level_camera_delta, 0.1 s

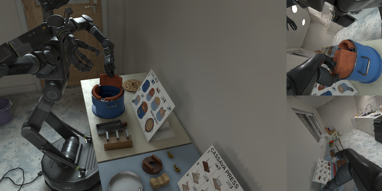R -177 517 930, 89 46 -8, -10 2 -99, 96, tips 15 -12 123, 21 106 124, 4 106 125, -13 107 122, -28 104 102. L -170 981 1526, 42 85 -32, 27 22 94, 13, tips 15 -33 124, 24 -61 125, 5 -61 125, -10 -42 56, -22 -42 51. Base. Camera 1194, 3 60 80, 100 -5 0

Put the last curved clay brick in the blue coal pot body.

R500500500500500500500t500500500 L499514494508500498487t503477491i498512496m500512494r500500500l500500500 B500500500
